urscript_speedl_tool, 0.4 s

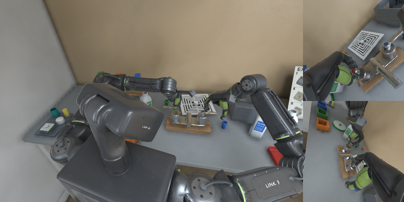R 266 514 551, 1 100 -1, -63 1 77, 64, tips 15 7 124, 24 86 126, 6 86 126, -10 41 66, -22 39 60. L 106 576 673, 0 100 -1, -36 -1 -93, 17, tips 15 -28 125, 24 -60 126, 6 -61 125, -10 -43 56, -22 -41 51. Base. Camera 716, -3 61 79, 100 5 0

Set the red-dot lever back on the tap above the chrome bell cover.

speedl(in_tool([0.000, -0.001, 0.001, 0.00, 0.00, 0.00]), a=5) # right
rq_move(86) # right
set_thumb([0.000, 0.000, 0.000]) # right
set_index([0.000, 0.000, 0.000]) # right
set_middle([0.000, 0.000, 0.000]) # right
set_ring([0.000, 0.000, 0.000]) # right
set_little([0.000, 0.000, 0.000]) # right
speedl(in_tool([0.000, -0.002, 0.006, 0.02, -0.01, 0.00]), a=5) # left
rq_move(248) # left
set_thumb([0.002, -0.007, -0.005]) # left
set_index([0.000, 0.003, -0.002]) # left
set_middle([0.000, 0.000, 0.000]) # left
set_ring([0.000, 0.000, 0.000]) # left
set_little([0.000, 0.000, 0.000]) # left
set_base([0.000, 0.000, 0.000])
